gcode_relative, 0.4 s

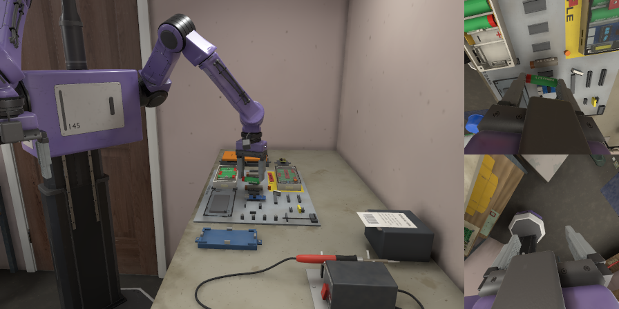R 415 -280 229, 0 0 -100, 0 -100 0, 94. L 445 380 71, 0 0 -100, 94 34 0, 64. Base. Camera 1125 -410 439, -67 69 -27, 72 70 -1

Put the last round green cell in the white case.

T2 G91 G1 X-32.9 Y2.0 Z2.8 A-0.4 B0.0 C-39.4 S58.5
